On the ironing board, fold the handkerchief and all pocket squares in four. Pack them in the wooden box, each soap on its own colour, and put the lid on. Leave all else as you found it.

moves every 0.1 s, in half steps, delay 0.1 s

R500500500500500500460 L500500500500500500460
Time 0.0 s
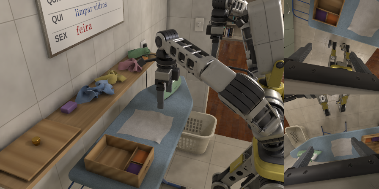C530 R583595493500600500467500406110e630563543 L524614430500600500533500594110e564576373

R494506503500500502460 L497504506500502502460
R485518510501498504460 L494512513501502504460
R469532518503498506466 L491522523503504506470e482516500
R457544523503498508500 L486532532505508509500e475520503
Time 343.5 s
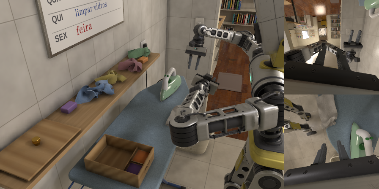C530 R575642560484596477408494538030e653608582 L586629508546510588413485547030e536620392

L475472507470482389500
L469476506472482387500e505516493
L463482505473484385500e505516491
L461488505475486384500e505514493
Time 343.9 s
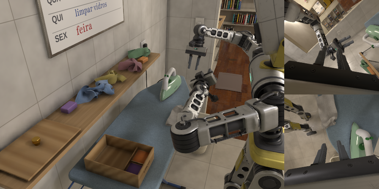C530 R575642560484596477408494538030e653608582 L581623509535497594430565528030e537624390

L457494504475484382500
L457502502477486382500
L458510500479486384500e505514491
L456514498481484387500e505510493
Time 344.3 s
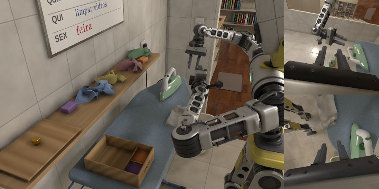C530 R575642560484596477408494538030e653608582 L572622510518492598506600507030e538627388

L460520497483484387500e505510493
L462528495485484387500e505512491
L465532493486482389500e505510493
L467536492488480393500e505512491
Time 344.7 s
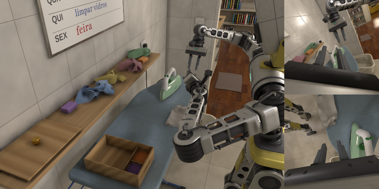C530 R575642560484596477408494538030e653608582 L564625510503497600573569500030e539630386

L473540490490480396500e507512493
L478544487489478398500e505508493
L482544485490478404500e505508493
L488546484490476408500e505512493
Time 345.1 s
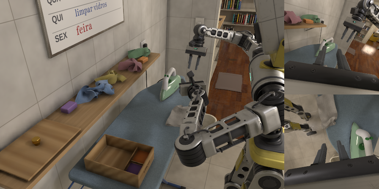C530 R575642560484596477408494538030e653608582 L557633508491510599599495510030e540632385

L492546483490476410500e507510495
L496546483491474416500e505508493
L498544482490474422500e505508495
L503542480492474426500e505506495
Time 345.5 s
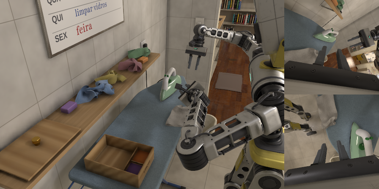C530 R575642560484596477408494538030e653608582 L554645504485529595564430531030e542634383

L505540480491474430500e505506495
L509538481491474434500e504506497
L511534481490476440500e504506497
L510530483491478446500e504506497
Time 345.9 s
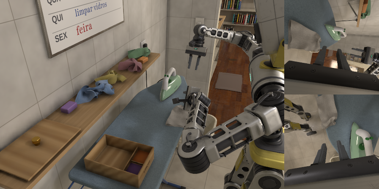C530 R575642560484596477408494538030e653608582 L555654500487544589513412546030e543636382

L512528483490478450500e503506494
L512526483492480457500e503504496
L512522485491482462500e503504496
L512518487492484467500e502504498
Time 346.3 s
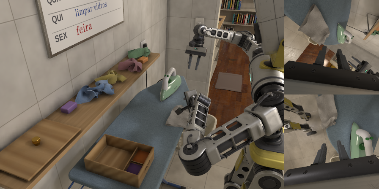C530 R575642560484596477408494538030e653608582 L558660496491555583472418550030e544637381

L509514489493486473500e503504496
L508514489495488477500e503502496
L507510491494492481500
L505508495496494487500
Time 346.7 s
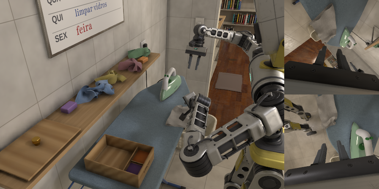C530 R575642560484596477408494538030e653608582 L560663493495560580449430550030e544638380

L502504498499496494500
L502502498
L500498498500500500500
L500498500
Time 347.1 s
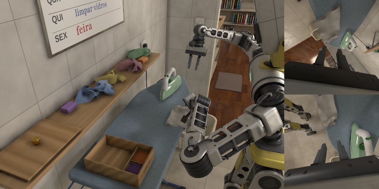C530 R575642560484596477408494538030e653608582 L561665492497562578443434550030e545638380

hold
L500500500500500500506
L503508496500498502500
L503518492501496504500
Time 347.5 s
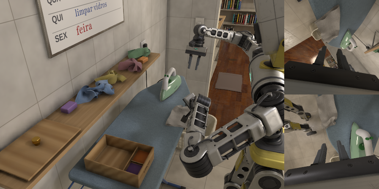C530 R575642560484596477408494538030e653608582 L561664492497562578443434550036e544638380

L506532487503494508500
L508544483504492513500
L510550483504490519500e551562480
L508554485503488521500e561568484
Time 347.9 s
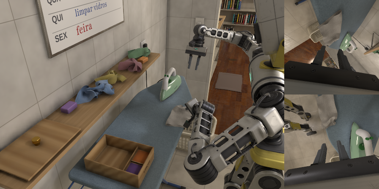C530 R575642560484596477408494538030e653608582 L562671490489560579446430546036e549644377

L503556492499492524500e558562491
L498556500494498527500e544550502
L497554504490502529500
L499552506488504529500
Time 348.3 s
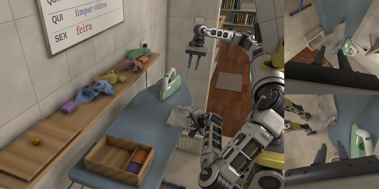C530 R575642560484596477408494538030e653608582 L563683488475557578457421544036e561657375

L499544510489504525500
L500540512491504521500
L496532516494502513500
L493526519
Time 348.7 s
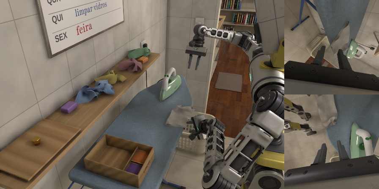C530 R575642560484596477408494538030e653608582 L563692490467557575472418550036e565663379

L489516523e491502521
L487508524
L487502524
L489500525
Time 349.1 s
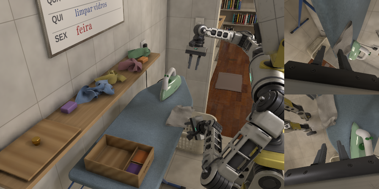C530 R575642560484596477408494538030e653608582 L561697495465557574476418552036e564664384

L489496519
L495492509
L498486502
L500478500
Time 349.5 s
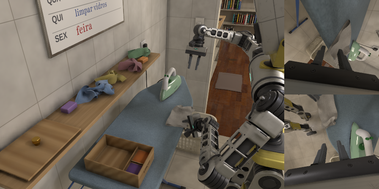C530 R575642560484596477408494538030e653608582 L559696499465557574475418552036e563664387

L500476500
L500480502
L497486506
L495492509
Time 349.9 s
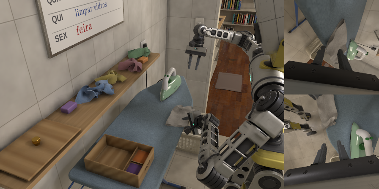C530 R575642560484596477408494538030e653608582 L559692499465557574475418552036e561663388

L495498509
L497500508
L497500506
hold
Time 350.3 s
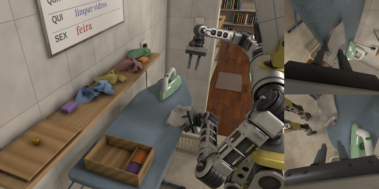C530 R575642560484596477408494538030e653608582 L558691501465558574475418552036e561663390

hold
L500500500500500500495
L500502498
L501504496
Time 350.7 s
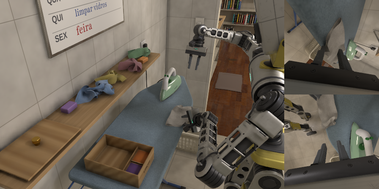C530 R575642560484596477408494538030e653608582 L558691501465557574475418552035e561663390

L503504496500500500495e495496495
L503504496e494496497
L501504496500500500495e501498496
L503504496
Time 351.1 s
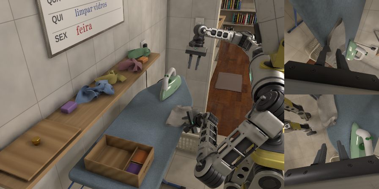C530 R575642560484596477408494538030e653608582 L558691500465557574475418552026e560663389

L503504496500502500495
L503504496
L501504496500500500495
L503504496
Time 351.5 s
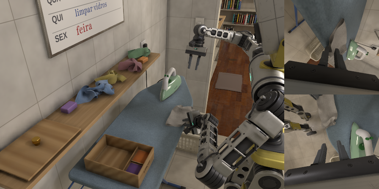C530 R575642560484596477408494538030e653608582 L558692499466557574476418552016e561663388

L503504496500500500497
L501504496
L501504496500500500497
L503504496
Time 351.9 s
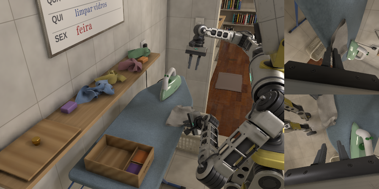C530 R575642560484596477408494538030e653608582 L558693499465557574476418552007e561663387

hold
hold
L500500500500500500497
hold
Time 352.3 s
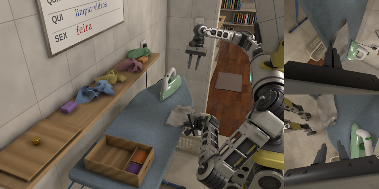C530 R575642560484596477408494538030e653608582 L559694498465557574476418552002e562663387

hold
R500498498 L498492502496502497505
R501496496500500502500 L497482506492504497500
R501494494 L498468512487506494500
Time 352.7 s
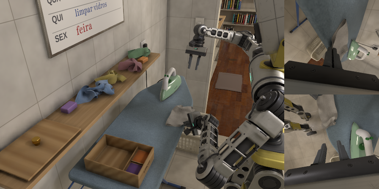C530 R575642559484596477408494538030e653608582 L559693498467559573475419554002e561663387

R503492492500500502500 L498460514483506492500
R501492490499500504500 L498454512481508491500e452460542
R501492490 L497450510479512491500
R502492488497500504500 L495446509477516493500
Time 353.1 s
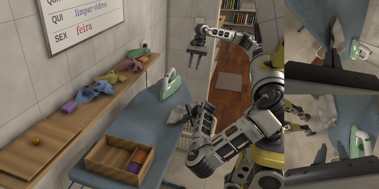C530 R575640558481595477408492539030e654608582 L558684501474570567475428565002e553656395

R502492488497500504500 L495446507479518493500
R502494488 L493444505478522495500
R502494488499500504500 L493442505476524495500
R502494486 L492444503476526495500
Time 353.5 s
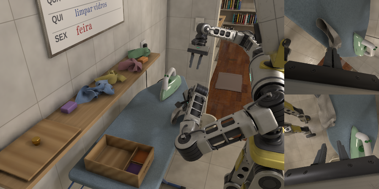C530 R576639555480595476408490539030e655608582 L557671502486581557483441579002e544645403

R502494486497500504500 L494444503478528495500e474438531
R500494486 L496448501480528497500
R500494486498500502500 L498452498480528497500
R500492486497500504500 L503456496482532498500
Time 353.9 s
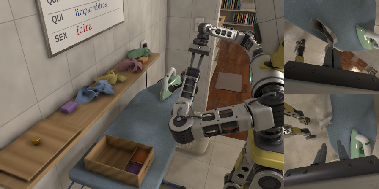C530 R576637552477594475409488539030e655607582 L555660503499590545500455590002e538632411

R500492486 L503458494486534500500
R502492484500500502500 L501462490488534500500
R500492482500498502500 L500464488488534502500
R498492484498498502500 L498464486490536503500
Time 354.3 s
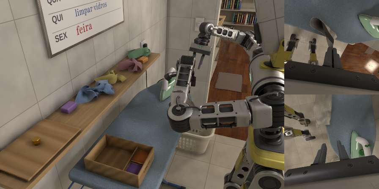C530 R576636548475593474409487539030e655607582 L556651501509594533523465591002e537623416

R500492484497500504500 L498464484490538503500
R500492482 L496468481490536503500
R500490482498500502500 L497472479492536503500
R498492482 L497474479494536503500
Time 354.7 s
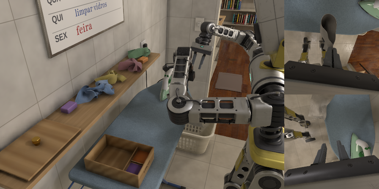C530 R576634545473592473409485539030e655607582 L555643497514596523548473583002e536617418

R498492482498500502500 L496478481495536505500
R498492482497500504500 L494482481495536507500e497470494
R500494484 L494486481497534508500e496462487
R500496484500498502500 L496488483503534510500e496470485
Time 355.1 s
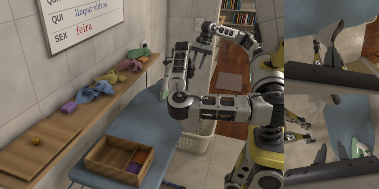C530 R576632541472591471409484539030e654607582 L554639493515598515570479568002e536612418

R498496482498498502500 L496490485508532513500
R498494482497500504500 L498488484510532513500
R498494482497500504500 L500488484512532516500
R498496482 L502492484512532516500
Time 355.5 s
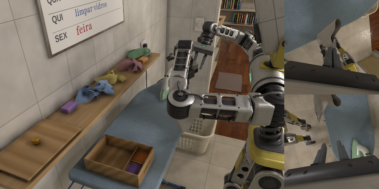C530 R575631537470591470409483538030e653607582 L553636489510598518586483547002e535608414

R498496482498500502500 L502492484514530516500
R496496481497500504500e498494498 L502492482514530514500
R498496482e498492500 L502492482514530516500
R498496482498498502500 L504494482516530516500
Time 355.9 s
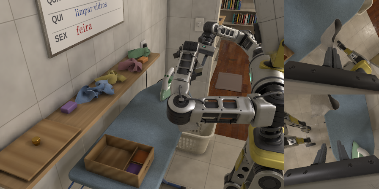C530 R575630533468590469410482539030e652606582 L554634486503596527597490524002e534609408

R497498479496498501500 L504496482516530514500
R497498477497500504500 L502496484516530514500
R499498478497500504500 L502496484514530514500
R499498478 L502498484516530514500
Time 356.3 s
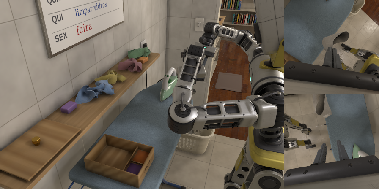C530 R574629528467588467410481538030e650606582 L555633482500592539600500501002e534612399

R497500475498500502500 L502500484519530513500
R495500473 L500502484519530511500e512536457
R496500471498498502500 L500504484517530510500
R495500473497498504500 L502506486517528510500
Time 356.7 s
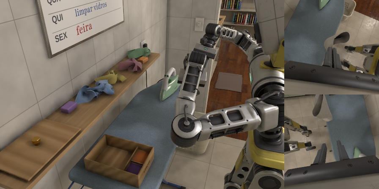C530 R574629523466587465410480538030e647606583 L555633478502586551597510479002e536617390

R495500475 L502504488515526510500
R497500479 L501504490513520508500
R498500486498500502500 L501504492509514505500
R499500494
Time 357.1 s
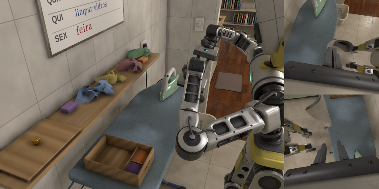C530 R573629518465587464410479538030e643606583 L555634476506581559591520464002e539623381

R500500498
hold
hold
hold
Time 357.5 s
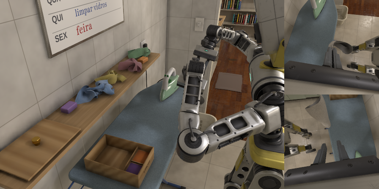C530 R573629517464586464410479538030e643606583 L555634476506580560590521463002e539623380

hold
hold
hold
hold
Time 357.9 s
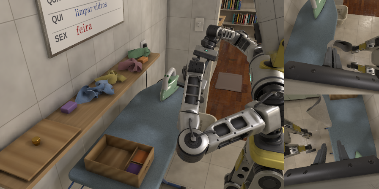C530 R573629517464586464410479538030e643606583 L555634476506580560590521463002e539623380

hold
hold
hold
hold
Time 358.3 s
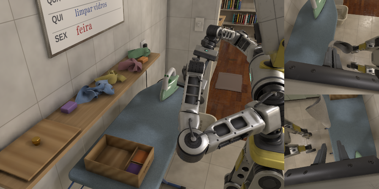C530 R573629517464586464410479538030e643606583 L555634476506580560590521463002e539623380

hold
hold
hold
hold
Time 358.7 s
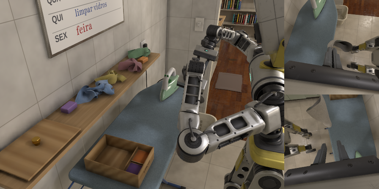C530 R573629517464586464410479538030e643606583 L555634476506580560590521463002e539623380

hold
hold
hold
hold
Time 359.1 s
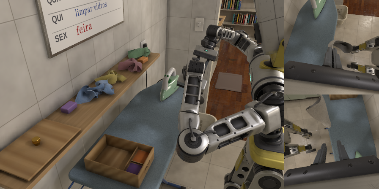C530 R573629517464586464410479538030e643606583 L555634476506580560590521463002e539623380

hold
hold
hold
hold
hold
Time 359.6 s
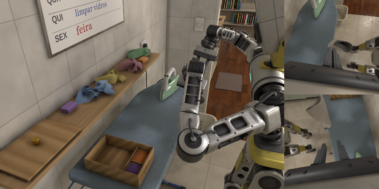C530 R573629517464586464410479538030e643606583 L555634476506580560590521463002e539623380

hold
R500502500498500500512 L500500500500496500500
R498502498494500499500 L498498500500490500500
R497504496490500499500 L498498500500482500500
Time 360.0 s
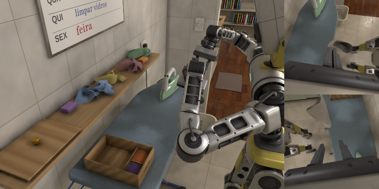C530 R572630517464586463410479538042e643606583 L555634476505580560591520465002e539623380

R495506493486500498500 L496498499500476500500
R495508491484498498500 L496498499500472500500
R493508489484498500500 L496498499500470500500
R494508487484498500500 L496498499500468502500
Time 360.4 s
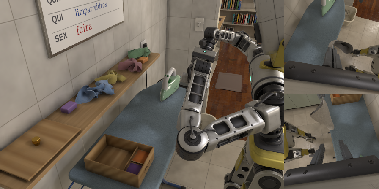C530 R571631515466582454409484539042e645608583 L554634476494580560596520482002e539622381

R494506485482498498500 L496498499500468502500
R494506485482500498500 L496498499500468500500
R492506485484500500500 L496496499500470500500
R492508485486500500500 L496498497500470500500
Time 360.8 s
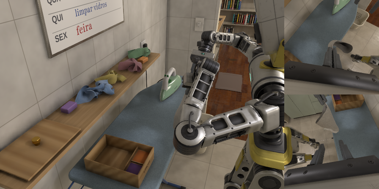C530 R570632512467575443409490540042e646609583 L553633475479580556598521506002e537620384

R492508483484500500500 L496498497500468500500
R490508481484502502500 L494498499500468500500
R490508481486502502500 L496496499500470500500
R491506479486502502500 L496496499500470500500
